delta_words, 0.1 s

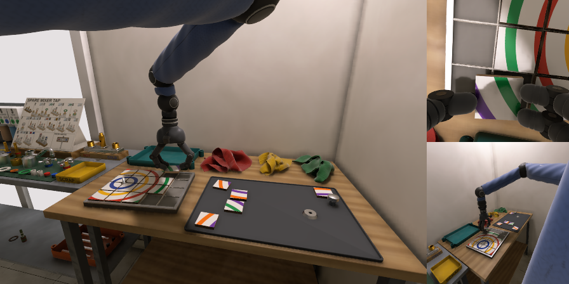R -165 337 741, 1 100 -1, -100 1 8, 46, tips 0 -35 159, 15 34 160, -15 34 160. Base. Camera 390, 0 29 96, 100 1 0

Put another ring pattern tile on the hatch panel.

R left 17 down 11 away 3 cw 3 close 15t500504498i500496498m500496498 B500500500
